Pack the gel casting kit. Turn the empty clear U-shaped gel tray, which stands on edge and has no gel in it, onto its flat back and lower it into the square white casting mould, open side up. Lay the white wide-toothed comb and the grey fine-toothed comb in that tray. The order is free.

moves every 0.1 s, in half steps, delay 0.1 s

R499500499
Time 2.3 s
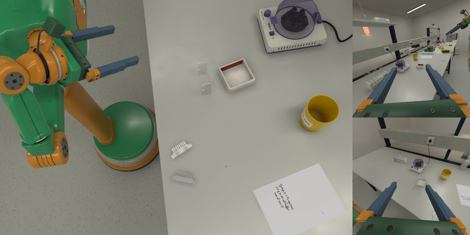C569 R456635341566550555559510420080e414652288 L440651478571506430430505429080e367643480

R501500499 L499500499
R507500496504502501500
R516500490508504503500
R528500483514506503500
R540502477520510506500e513522504
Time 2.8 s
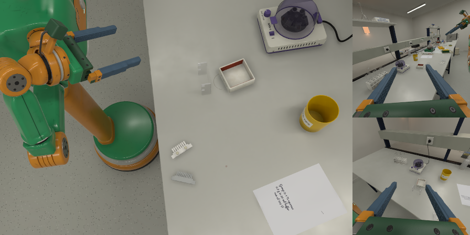C569 R458635340566549556558514420080e414654288 L440651478571506430430505429080e366643480

R551506472524512510500e517526506
R564514470525514511500e518532507
R575526467528516514500e525538511
R585538472528516517500e533542516
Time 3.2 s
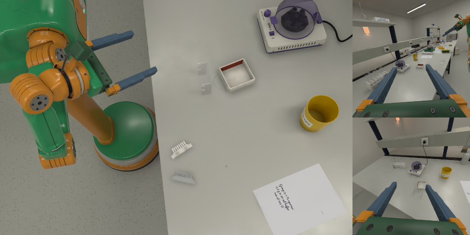C569 R469637334568544559549532419080e418661290 L440651478571506430430505429080e366643480

R592552479525516520500e537540520
R598570490520516523500e544540527
R598586507514514525500e551538534
R595600527507510527500e552534538
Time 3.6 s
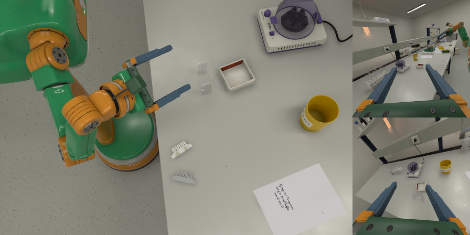C569 R489649330566544560535553423080e427669295 L440651478571506430430505429080e366643480

R589608544499506527500e554528542
R581612561490502524500e555522547
R569610572482498521500e557516551
R555604578472494517500e554508554
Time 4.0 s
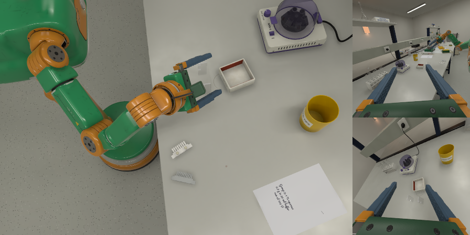C569 R508672341558557558523557421080e438674305 L440651478571506430430505429080e366643479

R544596578466492511500e551500554
R535584572460490506500e545496554
R528572562459488501500e541492552
R524558552459488496500e535488547
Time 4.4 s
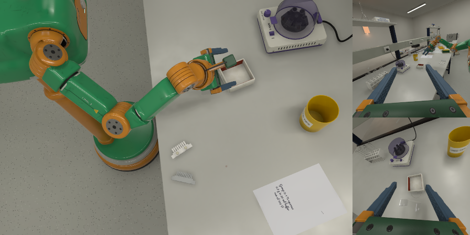C569 R517691356548575545524538411080e448673316 L440651478571506430430505429080e366643479

R520544542460488492500e528486542
R518532533465488490500e524486538
R517522523470490490500e518488533
R511514514476492490500e514492525
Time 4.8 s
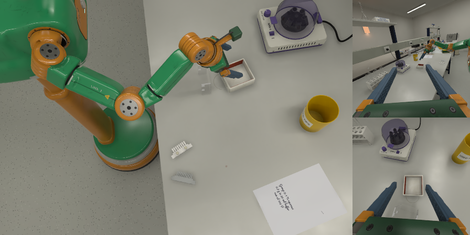C569 R522700365549583527533512406080e453670324 L440651478571506430430505429080e366643479

R508508508482494493500e508492517
R503504503490498496500
R500500500
hold
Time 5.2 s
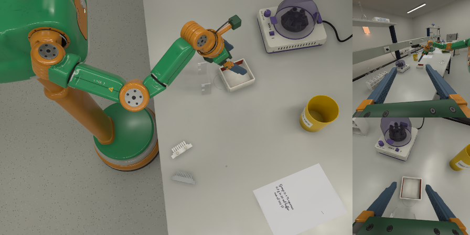C569 R524702367551584519536499407080e454669326 L440651478571506430430505429080e366643479

hold
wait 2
R497498497
R496498496
hold
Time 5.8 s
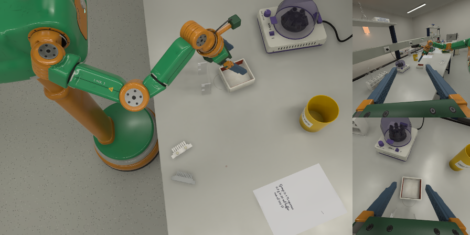C569 R524702367552584519536500407080e454669326 L440651478571506430430505429080e366643479

hold
hold
R499506499 L499504499
R499520499e501518501 L499518499e501518501
R499536499e501536501 L497536497e501538501
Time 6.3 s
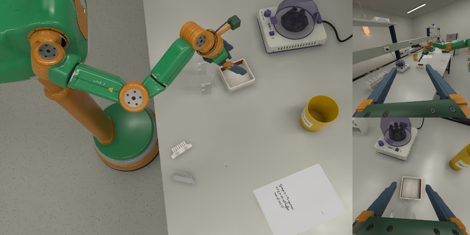C569 R523703367552584519536500407080e454669326 L440651478571506430430505429080e366643480

R499546496e500548500 L499548496e500548500
R499548496e500548500 L499548496e501548501
R497546497e500546500 L497544497e501546501
R499532499e501536501 L497532497e501538501
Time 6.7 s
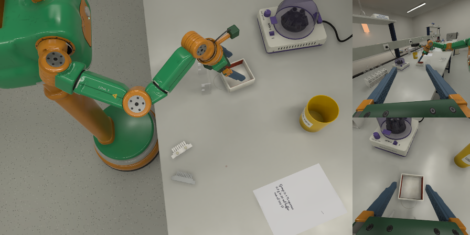C569 R524713367551584519536500407080e454678326 L440661478571506430430505429080e366652479

R499514499 Le501522501
hold
hold
hold
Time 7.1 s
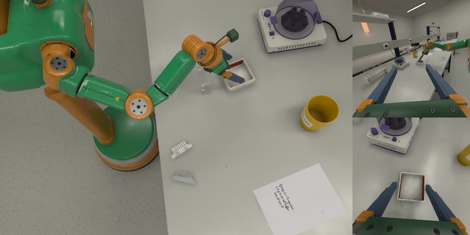C569 R524715367552583519536500407080e454683326 L440664478571506430430505429080e366657479

hold
R497500497500500500462
hold
hold
R499500499
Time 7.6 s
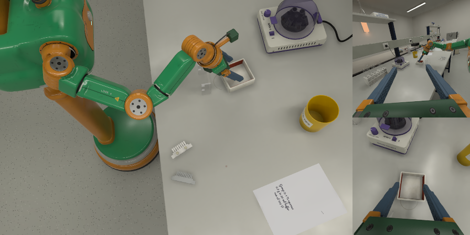C569 R523715367551584519536500407044e454683326 L440664478571506430430505429080e366657479

hold
R501504496
R506508492
R504518493
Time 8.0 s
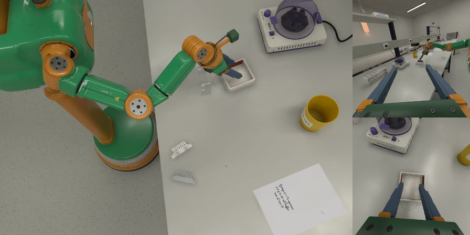C569 R524716366551584519536500407042e454683326 L440664478571506430430505429080e366657479

R503524497
R504526501
R507526501
R507524501
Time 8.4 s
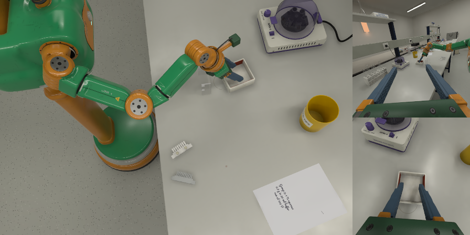C569 R525721366551584519536500407042e454684326 L440664478571506430430505429080e366657479

R506520500500500500515
hold
L497500497
R499500499
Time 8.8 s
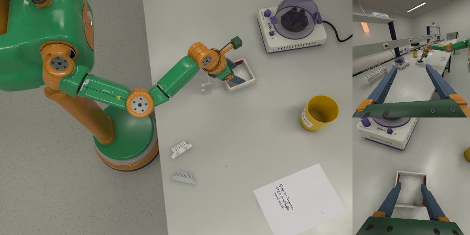C569 R527724367551584519536500407054e454685328 L440664478571506430430505429080e366657479

hold
R499490499
R500480497
R500476497
R497482497
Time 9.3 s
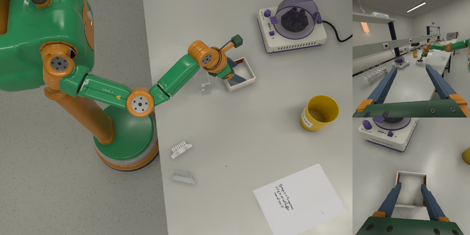C569 R527721367551584519536500407054e455684328 L440664478571506430430505429080e366657479

R497488497
hold
hold
hold
R497500494503494500500
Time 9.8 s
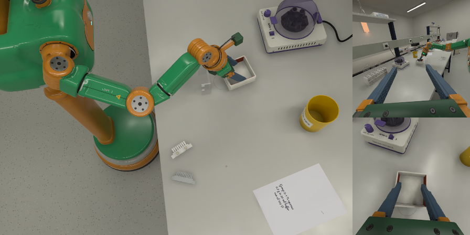C569 R527720367551584519536500407054e455683328 L440664478571506430430505429080e366657479

R494500489503488500500
R493500482500480500500
R492500477500474500500
R490500476500468500500
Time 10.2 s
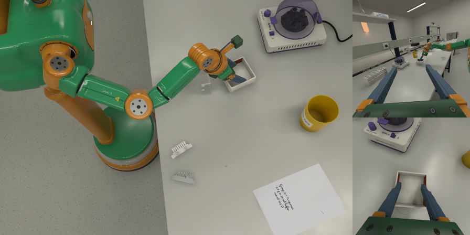C569 R526720365549584524543500410054e454683325 L440664478571506430430505429080e366657479

R489502475500468500500
R490502473500470500500
R492502477501472501500
R493500482499478501500
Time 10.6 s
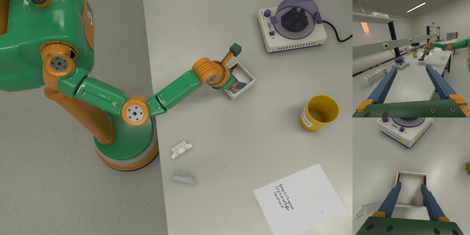C569 R524720359542583536564501423054e453682321 L440664478571506430430505429080e366657479

R494498486499484501500
hold
hold
hold
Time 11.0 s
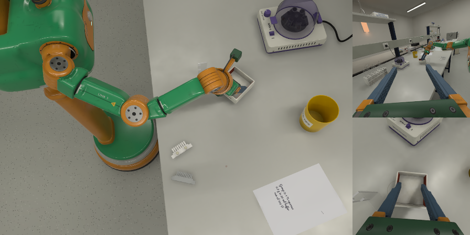C569 R524720357537584539571501430054e453681321 L440664478571506430430505429080e366657479

R497510500
R497520497499498499500
R497520497
R497514497
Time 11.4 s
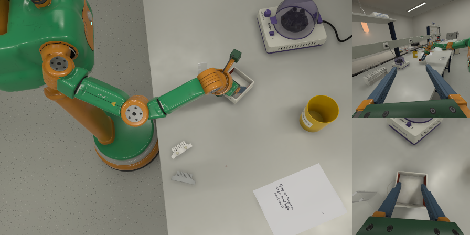C569 R524723358537584539572500430054e453682321 L440664478571506430430505429080e366657479

hold
hold
hold
R499500499500500500490
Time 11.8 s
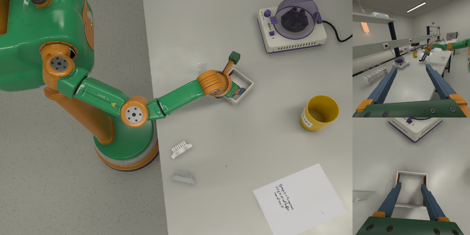C569 R524724358538584539572500430054e452682321 L440664478571506430430505429080e366657479

R499500499500500500490
R499500499501500501491
hold
R497500497500500500503
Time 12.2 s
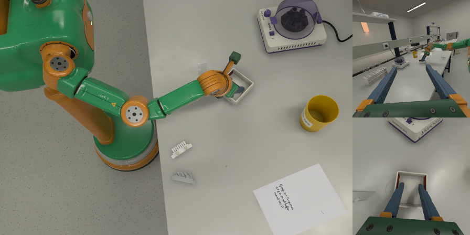C569 R524724358537584539572501430039e453682321 L440664478571506430430505429080e366657479

hold
hold
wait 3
R497478497
R494452494
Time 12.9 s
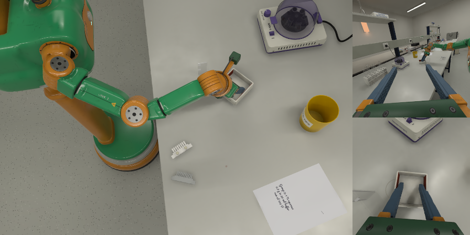C569 R524724358537584539572500430042e453682321 L440664478571506430430505429080e366657479

R493430493501502499500
R486422494501506499496
R470434499503516497500
R452456503504528496500
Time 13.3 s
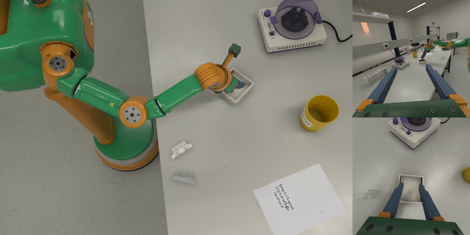C569 R522709357540584538569500428038e452677317 L440664478571506430430505429080e366657479

R442474507506534494500
R439484507507536493500e470522467
R439488507508536494500
R439488507507536493500
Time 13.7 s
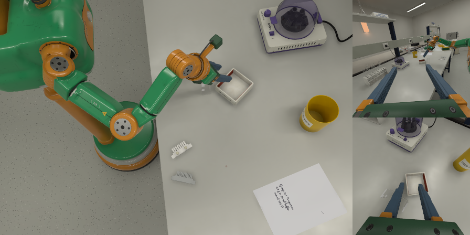C569 R510704358553580529550499413038e446681309 L440664478571506430430505429080e366657480

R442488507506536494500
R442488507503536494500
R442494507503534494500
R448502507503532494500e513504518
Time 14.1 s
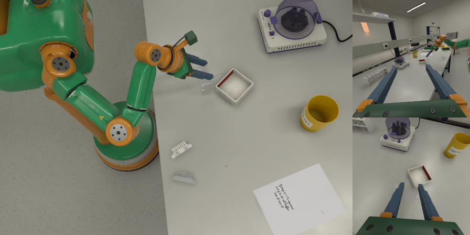C569 R499701360563576516525500403038e445682309 L440664478571506430430505429080e366657480

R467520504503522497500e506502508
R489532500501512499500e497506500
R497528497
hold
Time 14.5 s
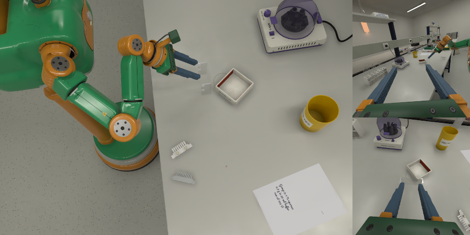C569 R493705361567573508512500401038e445683310 L440664478571506430430505429080e366657480

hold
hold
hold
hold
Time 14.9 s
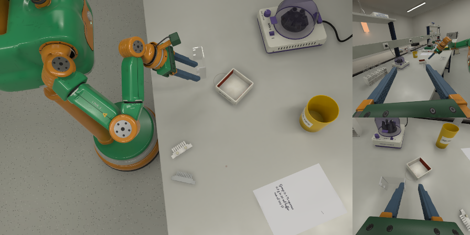C569 R493706361567574508512500401038e445684310 L440664478571506430430505429080e366657480

hold
R496500516500500497500e511496508
R492500534501500493500e520494523
R487498552501498490500e528492537
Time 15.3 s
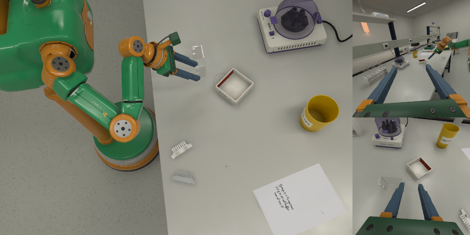C569 R493706362568573508512500401038e446683311 L440664478571506430430505429080e366657480

R484498561503498489500e533486544
R486500554501498490500e530486541
R489500537501498493500e520488531
R494500517e510490513
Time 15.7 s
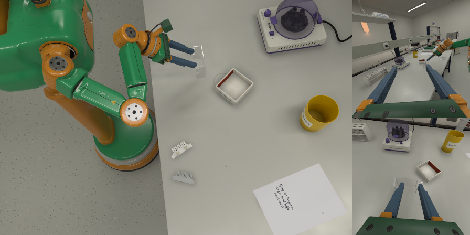C569 R491706374573567509512500401038e453680321 L440664478571506430430505429080e366657479

Re503496503
hold
hold
R503520500e497504494
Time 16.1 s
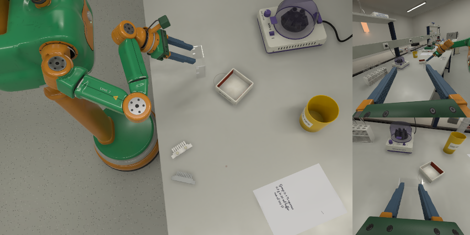C569 R490706376574567510513500401038e454680322 L440664478571506430430505429080e366657479

R507542501501498499500e493506487
R508552500e492510489
R511548500
R511540500
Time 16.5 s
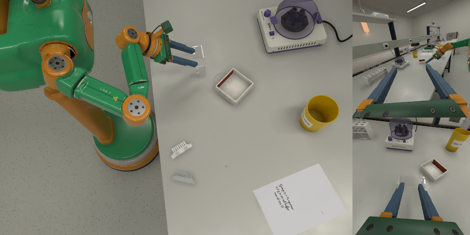C569 R492713376574566511514501401038e453681320 L440664478571506430430505429080e366657480

R511530500500500500513
R504518499
hold
hold
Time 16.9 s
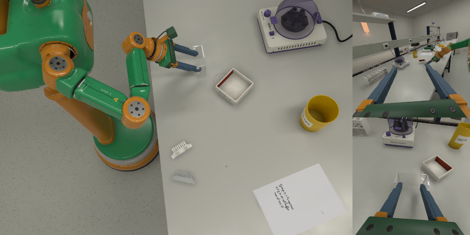C569 R494718377575566510513501401049e451684320 L440664478571506430430505429080e366657480

R499504499
R497490497
R494474497
R494462497
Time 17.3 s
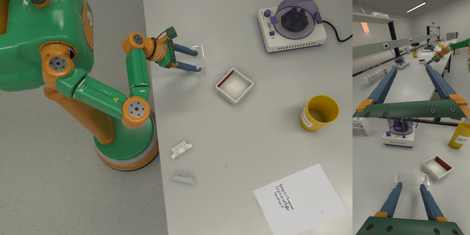C569 R494717377574566511514501401049e452683320 L440664478571506430430505429080e366657480

R493464499
R497476497
hold
hold
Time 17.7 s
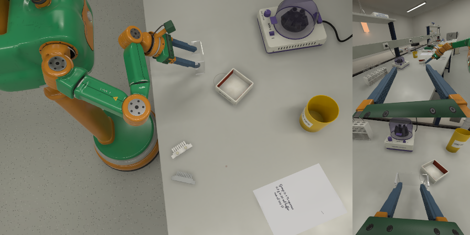C569 R494711377574566511514501401049e453680320 L440664478571506430430505429080e366657479

R497500497
hold
hold
hold
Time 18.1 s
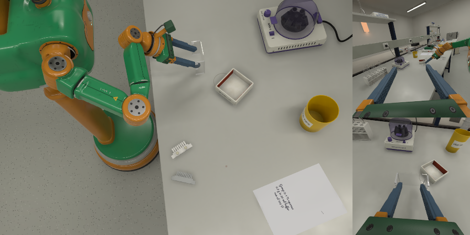C569 R494711376574566510514501401049e453680320 L440664478571506430430505429080e366657479

R499478499
R504456499497498500500e513462504
R518452499486492500500e516448507
R534464497476486499500e513450510
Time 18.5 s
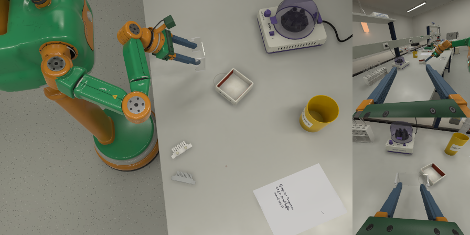C569 R495704377573567510516497401049e455674321 L440664478571506430430505429080e366657479

R544480499470482499500
R548492497467480501500
R549498499467480501500
R548500497467480501500
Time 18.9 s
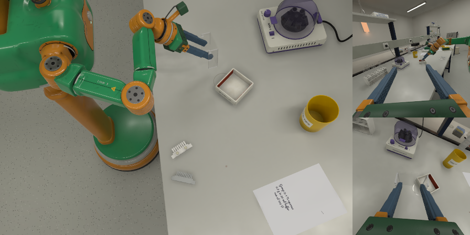C569 R505702377572570504529475408049e457668324 L440664478571506430430505429080e366657479

R547500499467478501500
R547500499467478501500
R549500499467478501500
R549500499469476503500
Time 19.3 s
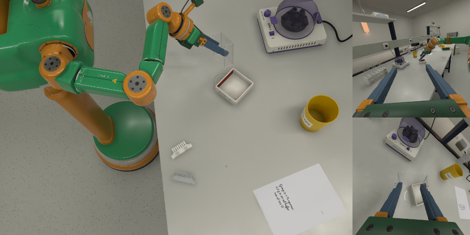C569 R514702377570572498541458419049e458665328 L440664478571506430430505429080e366657479

R549500499469476506500
R548500497469476506500
R548500497469476506500
R548500497469476506500
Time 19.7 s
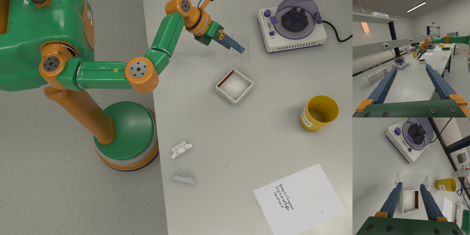C569 R524702377567574494556444438049e460662336 L440664478571506430430505429080e366657479

R547498499469476506500
R542498497470476504500
R533500493470476507500
R521500487472474508500
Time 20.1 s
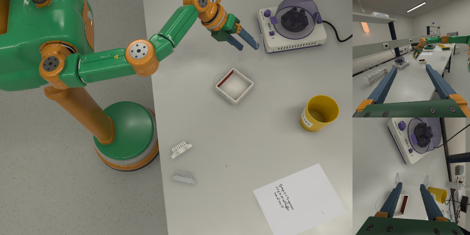C569 R535702377563576487569437465049e459660349 L440664478571506430430505429080e366657479

R510500482472474508500
R500500477470474510500
R489500475472476511500
R482500473473476513500
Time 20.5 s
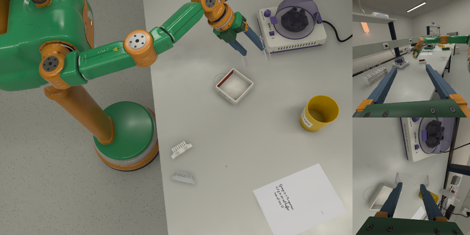C569 R536702374560578484577438489049e459660353 L440664478571506430430505429080e366657479

R479500470473474513500
R479500470473474513500
R479500470475474514500
R477500472476474516500
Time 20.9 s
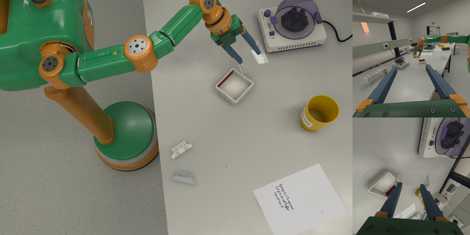C569 R532702368556580479583447518049e459658347 L440664478571506430430505429080e366657479

R477500472476474516500
R477502472476474516500
R477502472477474517500
R479500470477474517500
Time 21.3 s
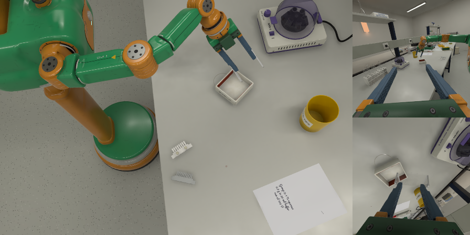C569 R528702363551582476582461543049e459657342 L440664478571506430430505429080e366657479

R477498472479472516500
R477502472479472516500
R479510473480474517500
R480520475483476517500
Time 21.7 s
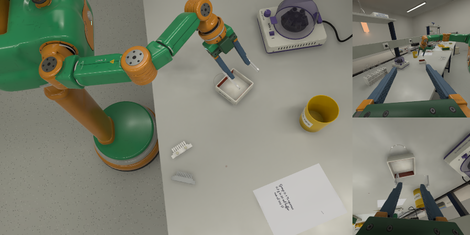C569 R524703357547584473574478563049e459656338 L440664478571506430430505429080e366657479

R486534483489484511500
R493540490
R496528496499498501500
hold
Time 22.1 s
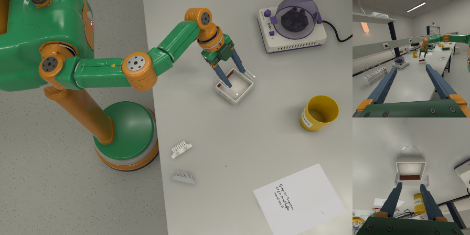C569 R522710355545585472570486570049e459659336 L440664478571506430430505429080e366657479

hold
hold
R497506500500502500500
R497512503
R497516503
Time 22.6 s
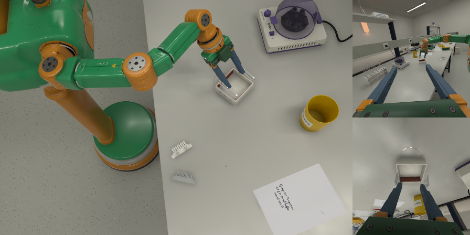C569 R522711356545585471571486569049e459659336 L440664478571506430430505429080e366657479

R496514499
R497510494
R497510492499500499500
R497512494489500497500
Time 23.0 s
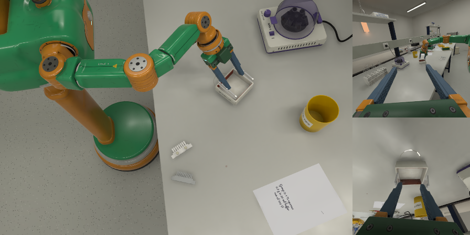C569 R522714355545584471571486569049e459660336 L440664478571506430430505429080e366657479

R497516500477500497500
R499518504470500496500
R497522506472500494500
R496522501482500496500
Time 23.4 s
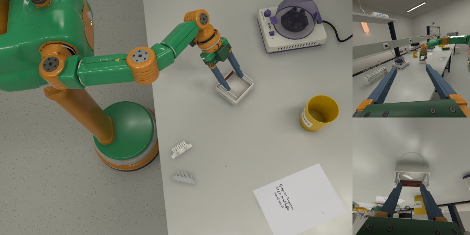C569 R522718356547576456571497571049e460664345 L440664478571506430430505429080e366657479

R496520499
R497516497
R499512496
hold
